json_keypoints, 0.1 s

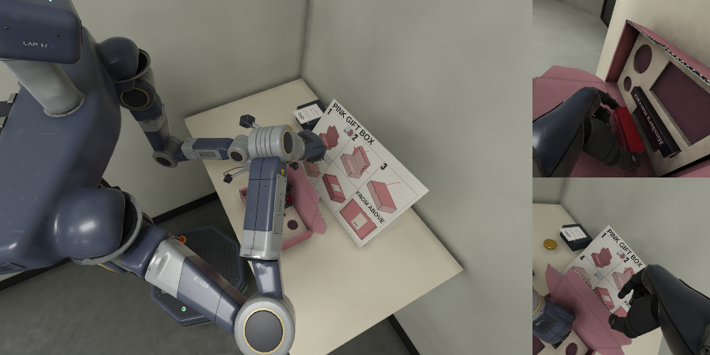R 481 -29 1182, 7 4 -100, 81 58 8, 17, tips 15 25 125, 15 69 125, 6 44 74, -9 41 66, -22 39 59. L 454 15 925, 51 16 -85, -27 96 2, 53, tips 15 0 125, 15 -90 125, 6 -45 63, -11 -43 56, -22 -42 51. Base. Camera 319 -429 1779, 9 52 -85, 98 -18 -1
{"right": {"points": [472.3, -34.1, 1301.7, 466.1, -39.4, 1180.6, 495.8, -18.3, 1183.7], "thumb": [14.7, 24.8, 124.6], "index": [15.3, 69.3, 125.1], "middle": [6.4, 43.7, 74.1], "ring": [-9.5, 40.6, 66.2], "little": [-21.6, 39.1, 59.2]}, "left": {"points": [393.4, -4.0, 1026.2, 444.6, 49.8, 925.2, 464.2, -20.4, 924.1], "thumb": [14.7, 0.4, 124.8], "index": [15.0, -89.9, 125.4], "middle": [6.2, -44.9, 62.6], "ring": [-10.6, -43.4, 55.6], "little": [-22.2, -42.2, 51.0]}, "base": [0.0, 0.0, 0.000]}

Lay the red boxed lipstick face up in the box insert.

{"right": {"points": [472.4, -34.0, 1301.7, 466.3, -39.3, 1180.6, 495.8, -18.4, 1183.6], "thumb": [14.8, 24.1, 124.6], "index": [15.2, 68.2, 125.0], "middle": [6.4, 43.8, 74.4], "ring": [-9.5, 40.6, 66.3], "little": [-21.4, 39.1, 59.2]}, "left": {"points": [392.8, -3.0, 1016.5, 446.6, 42.9, 915.4, 462.0, -12.8, 914.9], "thumb": [15.2, -10.6, 125.8], "index": [15.5, -79.0, 125.6], "middle": [6.2, -44.9, 62.5], "ring": [-10.3, -42.8, 55.7], "little": [-21.6, -41.7, 51.1]}}
